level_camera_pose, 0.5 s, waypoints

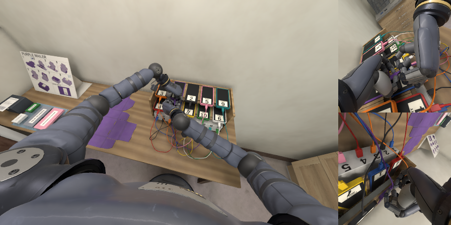R 30 514 428, 35 26 90, -88 42 21, 6, tips 17 31 107, 18 62 108, 6 44 74, -10 40 66, -21 39 60. L 36 530 444, 2 100 -7, -98 4 19, 1, tips 20 -35 106, 18 -57 108, 6 -45 63, -10 -43 56, -22 -42 51. Base. Head 14 55. Camera 691, 0 82 57, 100 0 0
R508629357535526590412542521006t500500500i500500500m500500500r500500500l500500500 L509632361502600493402504519001t500500500i500500500m500500500r500500500l500500500 B500500500 E500500

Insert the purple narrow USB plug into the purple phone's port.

R508630360t500499500r500500501 L509632361502600493402504519000t502479486i505520486l501500500 E501500
